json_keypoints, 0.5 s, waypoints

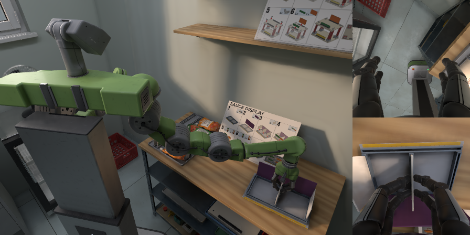R 201 -777 83, 0 0 -100, 38 92 0, 1, tips 18 -6 146, 18 11 146, -18 11 146, -18 -6 146. L 612 172 186, 0 0 -100, 0 -100 0, 126, tips 18 74 147, 18 -74 147, -18 -74 147, -18 74 147. Base. Camera -556 -487 931, 81 21 -54, 22 -97 -5
{"right": {"points": [200.9, -777.0, 202.7, 197.1, -786.8, 82.7, 205.0, -767.5, 82.7], "thumb": [18.1, -5.9, 146.2], "index": [18.4, 10.9, 146.2], "middle": [-18.4, 10.7, 145.9], "ring": [-18.4, -6.3, 145.6]}, "left": {"points": [612.2, 172.5, 305.6, 612.0, 99.4, 185.6, 612.0, 245.5, 185.6], "thumb": [18.4, 74.0, 146.6], "index": [18.4, -74.1, 146.5], "middle": [-18.4, -74.1, 146.5], "ring": [-18.4, 74.1, 146.5]}, "base": [0.0, 0.0, 0.000]}

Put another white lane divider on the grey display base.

{"right": {"points": [199.1, -776.4, 207.7, 189.4, -799.0, 87.7, 208.2, -753.6, 87.7], "thumb": [18.1, -22.6, 146.3], "index": [18.4, 24.5, 146.2], "middle": [-18.4, 25.6, 145.9], "ring": [-18.4, -21.5, 146.1]}, "left": {"points": [611.7, 171.6, 306.1, 611.6, 98.6, 186.0, 611.5, 244.7, 186.1]}}
